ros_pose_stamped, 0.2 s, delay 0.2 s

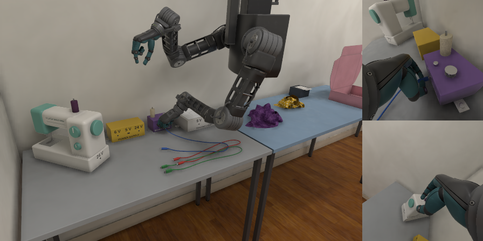R 519 147 1259, 22 13 -97, 84 48 25, 10, tips 15 29 125, 15 65 125, 6 44 75, -10 41 66. L 424 -104 827, 16 -30 -94, -89 -46 0, 0, tips 16 -35 106, 19 -55 108, 7 -45 63, -10 -43 56. Base. Camera 457 1187 1443, -9 -91 -40, -100 10 1
right_pose: {position: {x: 0.5189, y: 0.1471, z: 1.2595}, orientation: {x: 0.497, y: 0.858, z: 0.111, w: 0.062}}
right_gripper: {position: 0.0104}
right_thumb: {thumb_x: 0.0151, thumb_y: 0.0288, thumb_z: 0.1245}
right_index: {index_x: 0.0152, index_y: 0.0648, index_z: 0.1254}
right_middle: {middle_x: 0.0061, middle_y: 0.0437, middle_z: 0.0748}
right_ring: {ring_x: -0.0101, ring_y: 0.0405, ring_z: 0.0660}
left_pose: {position: {x: 0.4239, y: -0.1044, z: 0.8267}, orientation: {x: 0.842, y: -0.511, z: 0.149, w: 0.090}}
left_gripper: {position: 0.0001}
left_thumb: {thumb_x: 0.0165, thumb_y: -0.0348, thumb_z: 0.1059}
left_index: {index_x: 0.0186, index_y: -0.0553, index_z: 0.1080}
left_middle: {middle_x: 0.0067, middle_y: -0.0446, middle_z: 0.0626}
left_ring: {ring_x: -0.0104, ring_y: -0.0428, ring_z: 0.0556}
base: {forward: 0.0000, left: 0.0000, turn_left: 0.000}

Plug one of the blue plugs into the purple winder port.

right_pose: {position: {x: 0.5193, y: 0.1462, z: 1.2595}, orientation: {x: 0.497, y: 0.858, z: 0.111, w: 0.063}}
right_gripper: {position: 0.0103}
right_thumb: {thumb_x: 0.0152, thumb_y: 0.0287, thumb_z: 0.1245}
right_index: {index_x: 0.0150, index_y: 0.0651, index_z: 0.1255}
right_ring: {ring_x: -0.0101, ring_y: 0.0406, ring_z: 0.0660}
left_pose: {position: {x: 0.4263, y: -0.1126, z: 0.8287}, orientation: {x: 0.848, y: -0.500, z: 0.150, w: 0.088}}
left_thumb: {thumb_x: 0.0204, thumb_y: -0.0548, thumb_z: 0.0939}
left_index: {index_x: 0.0236, index_y: -0.0353, index_z: 0.0930}
left_ring: {ring_x: -0.0106, ring_y: -0.0420, ring_z: 0.0564}
base: {forward: -0.0001, left: 0.0000, turn_left: 0.000}
